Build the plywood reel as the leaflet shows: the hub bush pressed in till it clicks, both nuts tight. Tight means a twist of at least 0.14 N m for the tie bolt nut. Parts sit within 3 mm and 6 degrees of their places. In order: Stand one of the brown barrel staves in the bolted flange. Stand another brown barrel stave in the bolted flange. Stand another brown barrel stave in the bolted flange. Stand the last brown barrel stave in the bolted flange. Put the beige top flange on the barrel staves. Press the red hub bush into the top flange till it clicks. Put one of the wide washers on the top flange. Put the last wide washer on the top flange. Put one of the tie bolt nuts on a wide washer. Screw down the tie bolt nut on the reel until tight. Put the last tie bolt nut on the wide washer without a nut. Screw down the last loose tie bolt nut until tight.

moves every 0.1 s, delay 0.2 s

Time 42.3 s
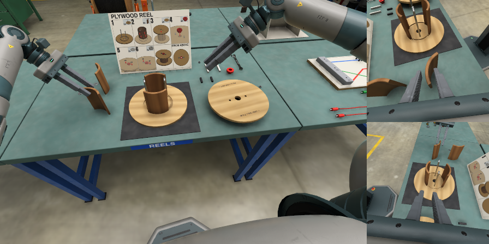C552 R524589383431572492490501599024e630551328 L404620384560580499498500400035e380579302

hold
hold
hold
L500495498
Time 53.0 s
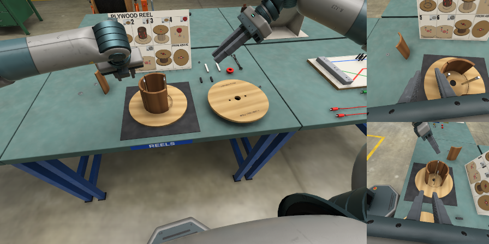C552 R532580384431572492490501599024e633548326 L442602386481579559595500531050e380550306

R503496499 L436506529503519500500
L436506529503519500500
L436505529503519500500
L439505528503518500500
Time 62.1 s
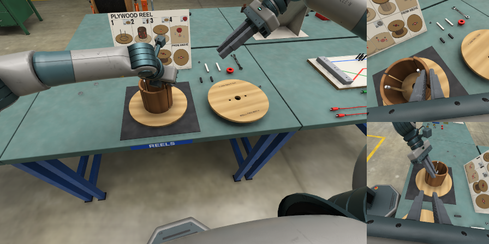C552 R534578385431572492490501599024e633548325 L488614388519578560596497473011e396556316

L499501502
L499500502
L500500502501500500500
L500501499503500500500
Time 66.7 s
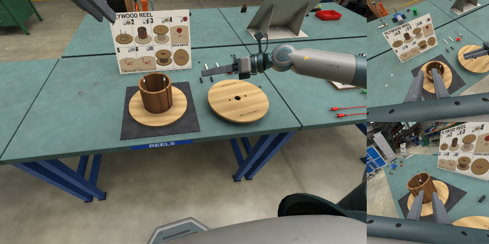C552 R523601386413538531548553570024e646561310 L453538363519575563596499473024e367514286

R518518488489520514500 L496493497
R520517487489520515500
R523516486489521515500
R524514484490521515500
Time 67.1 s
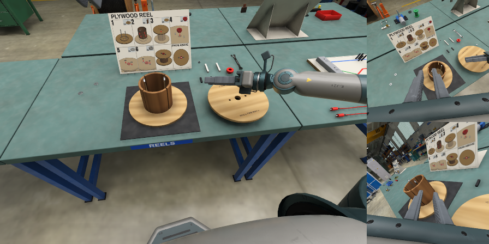C552 R527607383416529546552568552029e650562303 L450533362518576563596499473024e366512284

R527512483491520516500
R529511482492520516500
R532509482492520516500
R534507481493520516500
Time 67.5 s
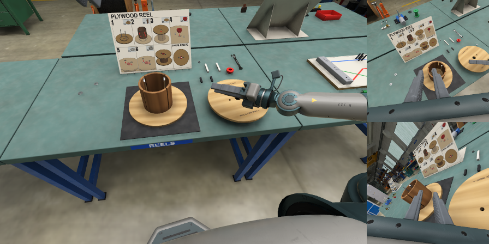C552 R535612378424522561549581532029e654564296 L450533362518576563596499473024e366512284

R537505480493520517500
R539503478494520517500
R542500478495520518500
R543498477495520518500
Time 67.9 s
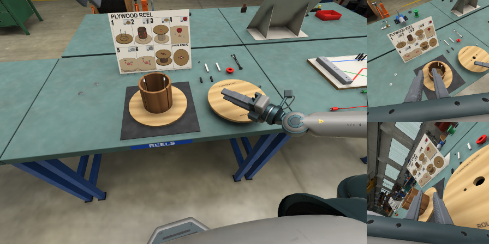C552 R546615373435515574539591516029e657563289 L450533362518576563596499473024e366512284

R545497478496519518500
R547496479497519518500
R552496479498519518500
R554498478499519518507
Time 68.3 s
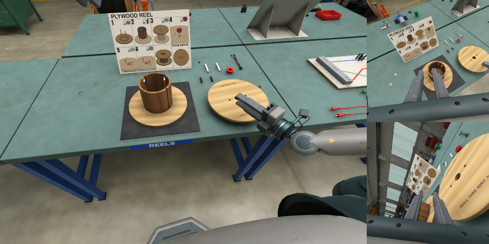C552 R559615366449508586523597504029e659560284 L450533362518576563596499473024e366512284

R547506475500516515500
R535518473500512512500
R518536472
R506550474
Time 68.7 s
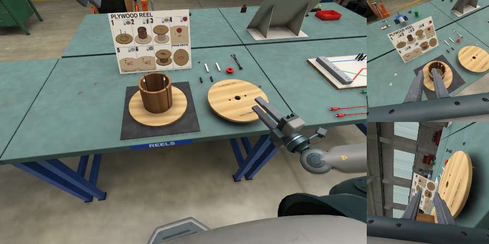C552 R575615359466502594505600500036e661559281 L450533362518576563596499473024e366512284

R500555480
R499550487
R500533493500501500500
R500518496
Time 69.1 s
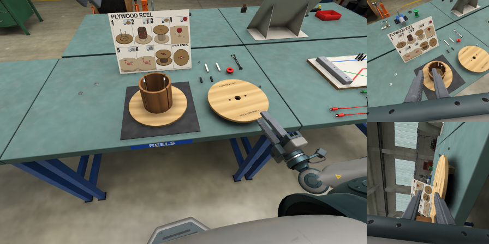C552 R578629352469500595500600500036e658571285 L450533362518576563596499473024e366512284

hold
hold
R499499499500500500500
R499499499
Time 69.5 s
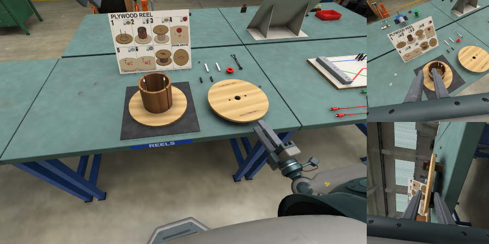C552 R578636351470500595500600500036e656574286 L450533362518576563596499473024e366512284

R499499501
R496499511
R492499522e494504511
R489499530
R488500533
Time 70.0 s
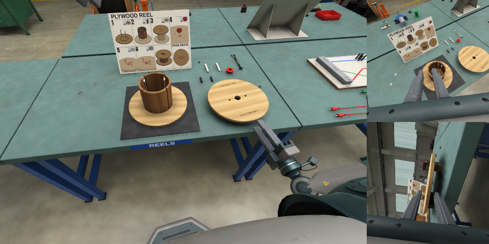C552 R578636354470500595500600500036e656575287 L450533362518575563596499473024e366512284

R489500531500500500500
R490500526
R492500522
R493500519
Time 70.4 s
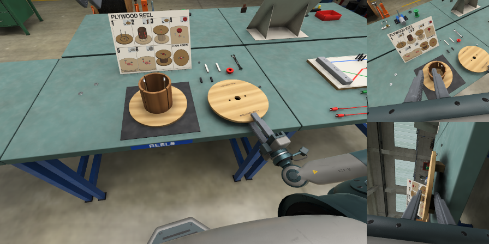C552 R574637364470500595500600500036e654577290 L450533362518576563596499473024e366512284

R494499514
R496500508
hold
hold
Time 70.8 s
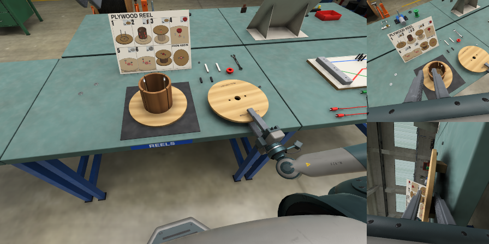C552 R573637369470500595500600500036e653579292 L450533362518576563596499473024e366512284

hold
R500498499500500500464
hold
hold
hold
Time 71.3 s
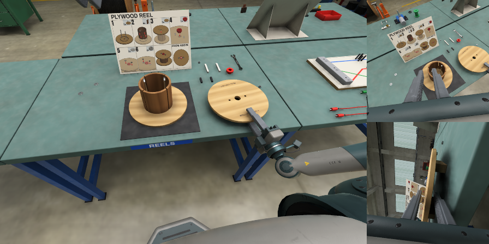C552 R573638369470500595500600500018e653579292 L450533362518576563596499473024e366512284

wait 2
R499495499
R499488499
R499481498
R499475499
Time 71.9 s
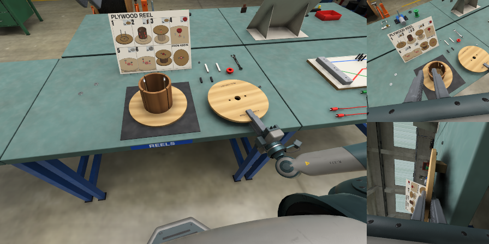C552 R573637369470501595500600499012e653578292 L450533362518576563596499473024e366512284

R499476499
R500482499
hold
hold
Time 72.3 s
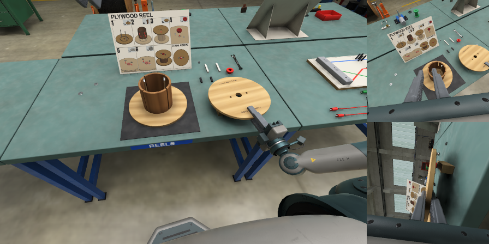C552 R573631369470502595500600498012e655574290 L450533362518576563596499473024e366512284

R499496499503500501500
hold
hold
hold
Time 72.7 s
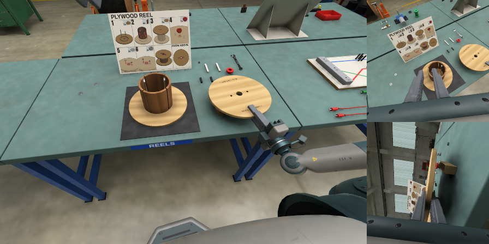C552 R573630369470501595500600499012e655573290 L450533362518576563596499473024e366512284

R495488506
R488477514
R478463523503500501500
R467454529
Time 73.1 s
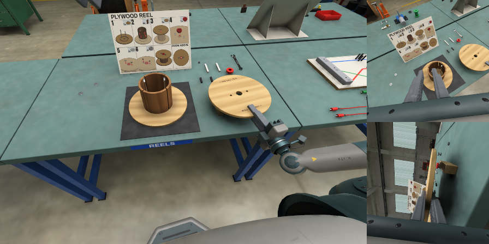C552 R572628371470501595500600499012e655573290 L450533362518576563596499473024e366512284

R457451530
R447451529e481511534
R440456524503501501500
R435460520503503501500
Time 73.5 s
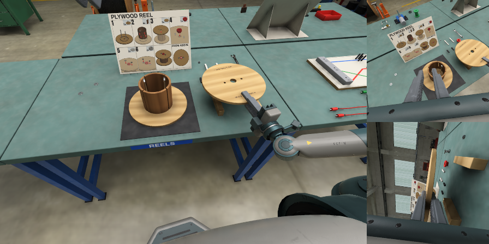C552 R561615380471501596500600499012e652574296 L450533362518576563596499473024e366512284

R431466514503504501500
R428471510503504501500
R426475505503504500500e433538558
R424479501503504500500e424537557
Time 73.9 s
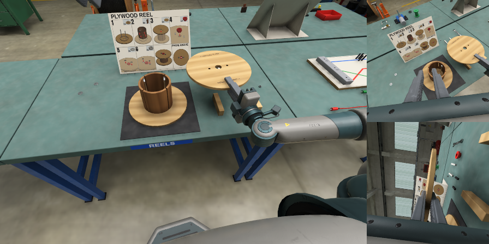C552 R541605386475500597500600500012e639583312 L450533362518576563596499473024e366511283

R423484496502504500500e417535553
R423487493502504501500
R423491488502504501500
R424494484503504501500e405533531
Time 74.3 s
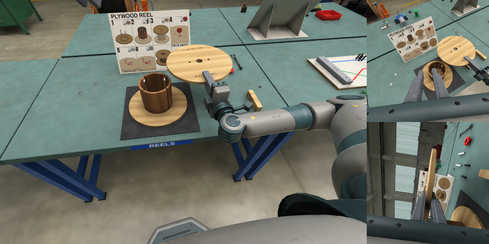C552 R518600387481500598500600500012e615595329 L450533362518576563596499473024e367511283

R426497478503504501500e405534521
R427501474502504500500e406543505
R431505468502504500500e410557484
R436508463501504500500e416565467
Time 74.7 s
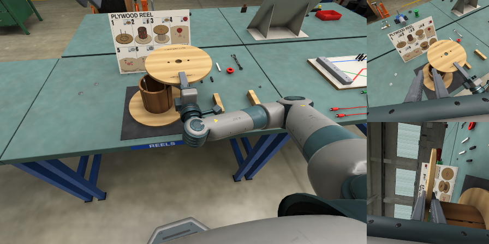C552 R495599382487499599500600501012e585606337 L450533362518576563596499473024e367511283

R447510462502503501500e429564456
R460509466501502501500e445554454
R476506477e465536464
R488502487502501500500
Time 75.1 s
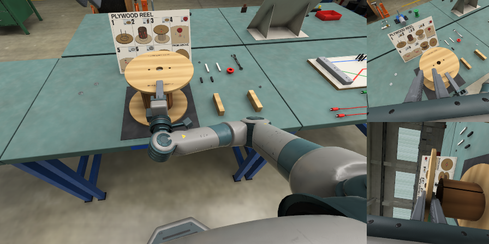C552 R477603371491499600500600501012e562625327 L450533362518576563596499473024e367511283

R497499495502500500500
R500499498
hold
hold
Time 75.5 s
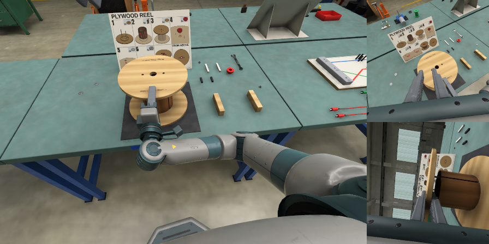C552 R474604368492499600500600501012e557631322 L450533362518575563596499473024e367511284

R501497498502501500500
hold
R501499499
R502501499501501500500e500505494
R502503499e500509490
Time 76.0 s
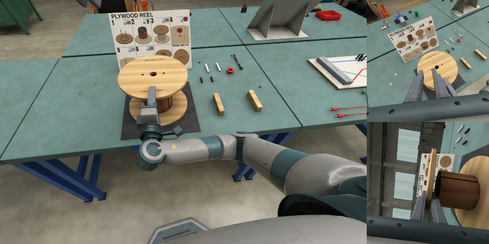C552 R474604368492499600500600501012e557631321 L450533362518575563596499473024e367512284

R502503499e500511487
R502504499e501512486
R501503499e501511486
R502503499e501511485
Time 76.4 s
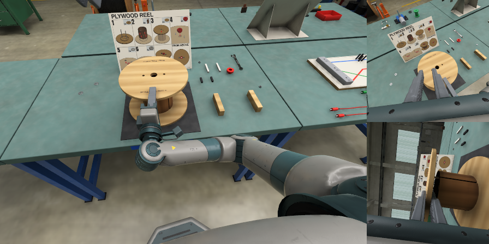C552 R474605368493500600500600500012e557634318 L450533362518575563596499473024e367511283

R501503499e501511486
R501503499e501509488
R501503499
hold
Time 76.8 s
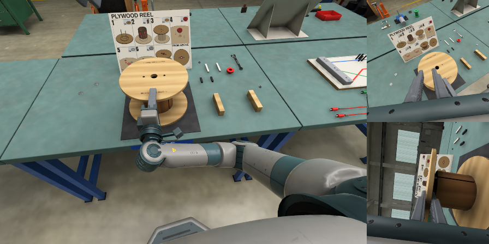C552 R474607368493500600500600500012e557637314 L450533362518575563596499473024e367511283

hold
hold
hold
R501498499
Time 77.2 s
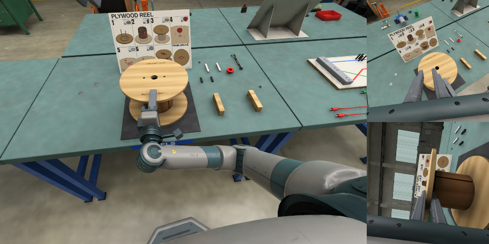C552 R474608368493500600500600500012e557638312 L450533362518575563596499473024e367511284

hold
R502498499
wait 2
R502499500
R501500500
R501501500
R501501499
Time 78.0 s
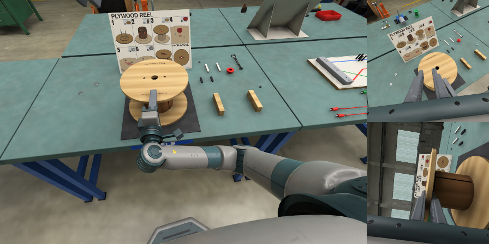C552 R474608369493500600500600500012e558638312 L450533362518575563596499473024e367511284

R501501498
R501500497
R502500497
R502500498
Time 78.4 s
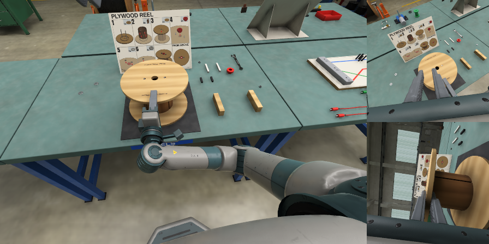C552 R474609369493499600500600501012e558639312 L450533362518575563596499473024e367511284

R503500499
R502500500
R502501500
R501502500
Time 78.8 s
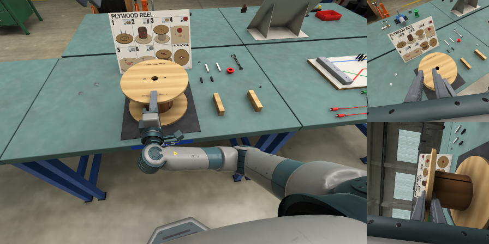C552 R475609368493498600500600502012e559639312 L450533362518575563596499473024e367511284

R501503500
R501504499
R501505499
R502506499
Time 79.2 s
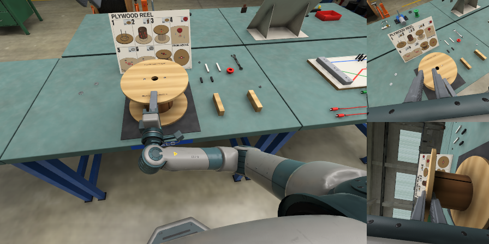C552 R474610369493497600501600503012e559639312 L450533362518575563596499473024e367512284

R502506499
R502506499
hold
hold
